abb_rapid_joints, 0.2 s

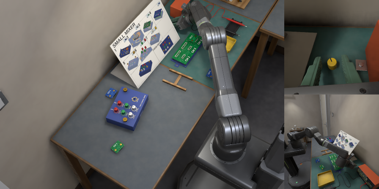R joints 49 81 23 57 56 97, 703 -552 32, 81 14 -58, 16 -99 0, 36. Torso joints 450. Base. Camera -75 752 1652, 34 -41 -85, -83 -56 -6
MoveAbsJ [48.7,80.6,23.2,56.7,56.2,97.0], vmax, fine, tool0;
g_MoveTo 35.9;
Set_torso [449.9];
Set_base [0.0,0.0,0.0];

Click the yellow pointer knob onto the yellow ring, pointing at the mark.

MoveAbsJ [48.3,81.7,22.2,56.7,55.8,97.1], vmax, fine, tool0;
g_MoveTo 27.9;
